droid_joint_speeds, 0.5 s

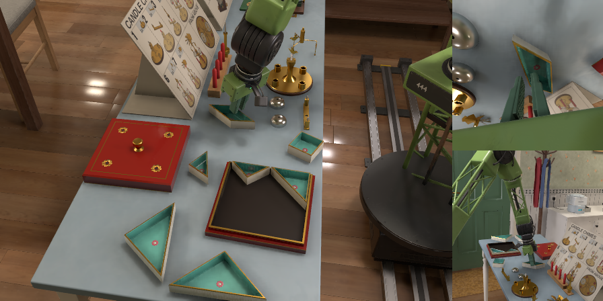R joints 15 36 121 -42 22 107, 713 -236 823, 3 -27 -96, 99 12 0, 14. Torso joints 554. Base. Camera 1245 539 1574, -39 -61 -69, -84 55 -1

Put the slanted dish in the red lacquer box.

[0.00, 0.04, 0.01, -0.08, -0.03, 0.09, 0.87, 0.000, 0.000, 0.000, 0.000]
